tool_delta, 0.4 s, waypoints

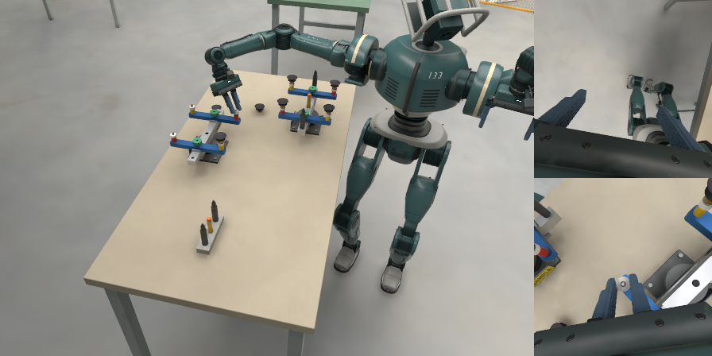R -116 920 1411, 35 87 -35, -71 0 -70, 21. L 678 721 1010, 0 100 0, -87 0 49, 110. Base. Camera 1065, 0 67 74, 100 -1 0

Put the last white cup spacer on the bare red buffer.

R495500509500500500480 L500500500 B500500500
